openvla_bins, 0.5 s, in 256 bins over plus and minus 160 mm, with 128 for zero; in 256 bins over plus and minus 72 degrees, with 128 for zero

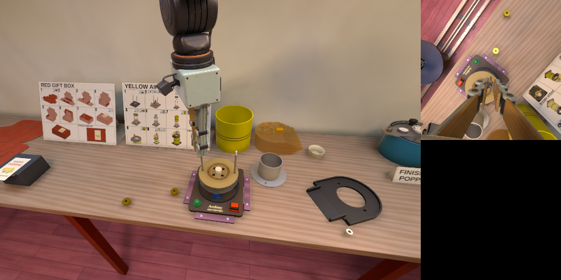R -30 20 562, 3 78 62, -37 -57 74, 14. Base. Camera 545, -3 -78 -62

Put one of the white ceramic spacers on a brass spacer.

129 162 155 128 128 128 0 128 128 128
